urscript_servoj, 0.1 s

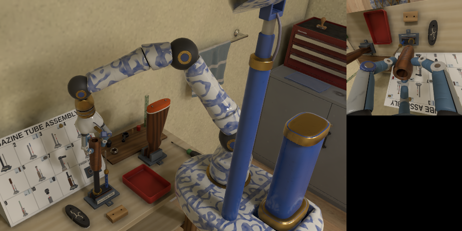R joints -31 31 23 87 -21 73 4, 413 323 268, 4 -19 -98, 57 81 -13, 36, tips 0 -27 146, 21 13 145, -23 14 146. Torso joints 568. Base. Camera -488 926 1095, 56 -62 -54, -71 -70 7
servoj([-0.5480, 0.5400, 0.3936, 1.5144, -0.3661, 1.2677, 0.0718])
rq_move(190)
set_thumb([0.000, -0.027, 0.146])
set_index([0.021, 0.013, 0.145])
set_middle([-0.023, 0.014, 0.146])
set_torso([0.568])
set_base([0.000, 0.000, 0.0000])

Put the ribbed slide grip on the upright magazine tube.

servoj([-0.6583, 0.6048, 0.3398, 1.5185, -0.4909, 1.2788, 0.1928])
rq_move(217)
set_thumb([0.000, -0.023, 0.145])
set_index([0.016, 0.009, 0.143])
set_middle([-0.016, 0.010, 0.144])
set_base([0.000, 0.000, 0.0003])
